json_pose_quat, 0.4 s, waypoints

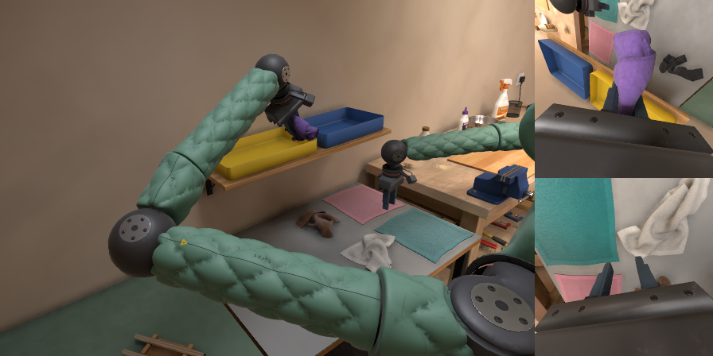R 650 -321 170, 0 0 -100, -17 98 0, 40. L 717 65 541, 21 -49 -85, -1 87 -50, 17. Camera -49 678 856, 75 -50 -43, -57 -82 -6
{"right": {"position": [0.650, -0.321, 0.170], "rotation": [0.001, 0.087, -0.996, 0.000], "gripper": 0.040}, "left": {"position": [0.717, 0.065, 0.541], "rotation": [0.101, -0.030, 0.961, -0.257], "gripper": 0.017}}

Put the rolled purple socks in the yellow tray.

{"right": {"rotation": [0.001, 0.086, -0.996, 0.000]}, "left": {"position": [0.772, 0.038, 0.539], "rotation": [0.065, -0.014, 0.958, -0.277], "gripper": 0.009}}
